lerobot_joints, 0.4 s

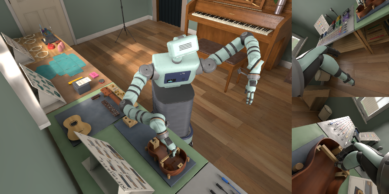R joints 82 51 -41 83 84 -81 32, 712 -168 87, 10 -6 -99, 85 53 5, 2, tips 11 31 104, 19 46 105, 4 46 105. L joints 63 131 -39 124 135 -51 16, 472 360 200, 0 0 -100, -94 34 0, 81, tips 13 10 103, 18 -89 104, 3 -90 105. Torso joints 90. Base. Camera 1258 -306 1003, -75 4 -66, 12 99 -7
{"right_j1.pos": 82.5, "right_j2.pos": 51.5, "right_j3.pos": -40.8, "right_j4.pos": 82.9, "right_j5.pos": 84.4, "right_j6.pos": -80.5, "right_j7.pos": 32.1, "right_grip.pos": 3, "right_thumb_x.pos": 11.5, "right_thumb_y.pos": 30.7, "right_thumb_z.pos": 104.0, "right_index_x.pos": 19.5, "right_index_y.pos": 45.6, "right_index_z.pos": 104.7, "right_middle_x.pos": 4.0, "right_middle_y.pos": 45.9, "right_middle_z.pos": 105.2, "left_j1.pos": 63.5, "left_j2.pos": 131.0, "left_j3.pos": -38.5, "left_j4.pos": 123.8, "left_j5.pos": 134.9, "left_j6.pos": -50.7, "left_j7.pos": 15.7, "left_grip.pos": 100, "left_thumb_x.pos": 12.8, "left_thumb_y.pos": 10.3, "left_thumb_z.pos": 103.3, "left_index_x.pos": 17.8, "left_index_y.pos": -89.0, "left_index_z.pos": 104.3, "left_middle_x.pos": 3.4, "left_middle_y.pos": -89.5, "left_middle_z.pos": 105.3, "t1.pos": 89.9, "forward.pos": 0.0, "left.pos": 0.0, "turn_left.pos": 0.0}

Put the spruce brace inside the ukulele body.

{"right_j1.pos": 81.6, "right_j2.pos": 51.2, "right_j3.pos": -40.9, "right_j4.pos": 82.7, "right_j5.pos": 83.4, "right_j6.pos": -79.5, "right_j7.pos": 31.6, "right_grip.pos": 0, "right_thumb_x.pos": 13.8, "right_thumb_y.pos": 49.9, "right_thumb_z.pos": 96.1, "right_index_x.pos": 17.2, "right_index_y.pos": 34.5, "right_index_z.pos": 99.7, "right_middle_x.pos": 4.1, "right_middle_y.pos": 36.2, "right_middle_z.pos": 100.2, "left_j1.pos": 63.5, "left_j2.pos": 131.0, "left_j3.pos": -38.5, "left_j4.pos": 123.8, "left_j5.pos": 134.9, "left_j6.pos": -50.7, "left_j7.pos": 15.7, "left_grip.pos": 100, "left_thumb_x.pos": 12.8, "left_thumb_y.pos": 10.3, "left_thumb_z.pos": 103.3, "left_index_x.pos": 17.8, "left_index_y.pos": -89.0, "left_index_z.pos": 104.3, "left_middle_x.pos": 3.4, "left_middle_y.pos": -89.5, "left_middle_z.pos": 105.3, "t1.pos": 89.9, "forward.pos": 0.0, "left.pos": 0.0, "turn_left.pos": 0.0}
